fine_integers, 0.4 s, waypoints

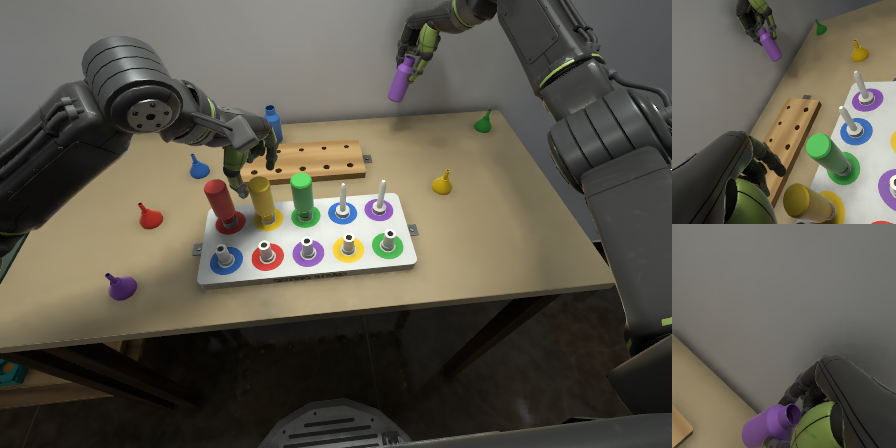R 719 -214 153, -2 27 -96, 96 29 6, 17, tips 15 23 124, 15 66 125, 7 44 65, -10 41 58, -21 40 53. L 471 77 128, 0 1 -100, -82 57 1, 34, tips 15 -13 124, 15 -80 125, 7 -44 67, -10 -41 58, -22 -40 53. Base. Camera 98 -8 486, 60 -6 -80, -10 -99 0
71916,-21361,15348,-17508,-23778,-3059,1742,1524,2276,12432,1477,6642,12532,669,4394,6462,-971,4096,5818,-2122,3982,5275,47081,7728,12843,-14444,27794,181,3423,1547,-1300,12422,1484,-8033,12531,675,-4412,6668,-985,-4124,5847,-2151,-4034,5289,0,0,0

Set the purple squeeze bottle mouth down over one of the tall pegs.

67314,-17908,18408,-17219,-20641,-5145,279,1613,3597,12158,1715,5412,12177,670,4497,6256,-976,4131,5667,-2122,4088,5117,46828,7659,16921,-16659,28589,-1854,3729,1524,-1111,12405,1482,-8239,12533,574,-4319,7338,-985,-4049,6430,-2121,-3943,5855,-8,17,-1
